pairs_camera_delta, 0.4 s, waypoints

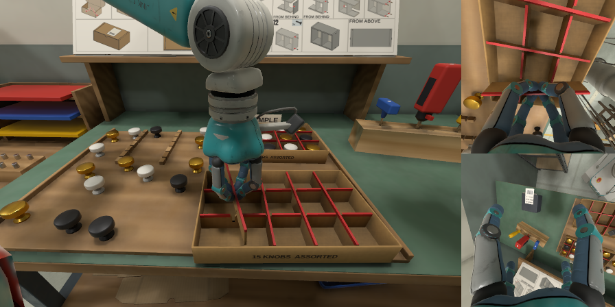R 287 -256 98, 42 78 47, -72 -3 69, 126, tips 0 -73 123, 72 0 123, 0 72 123, -72 0 123. L 5 60 307, 2 86 51, 82 28 -50, 3, tips 0 8 122, 8 0 122, 0 -8 122, -8 0 123. Base. Head 37 32. Camera 284, 0 -85 -53

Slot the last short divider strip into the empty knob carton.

R: position x=+0 y=+0 z=+0 | L: position x=+0 y=+11 z=+7 rotation rx=+0.3 ry=+7.2 rz=+4.6 grip=-3 thumb thumb_x=+0 thumb_y=-8 thumb_z=-4 index index_x=-11 index_y=+1 index_z=-6 middle middle_x=+0 middle_y=+11 middle_z=-6 ring ring_x=+12 ring_y=+1 ring_z=-7 | base forward=-1 left=+0 turn_left=+0.0 | head pan=-0.3 tilt=-0.1
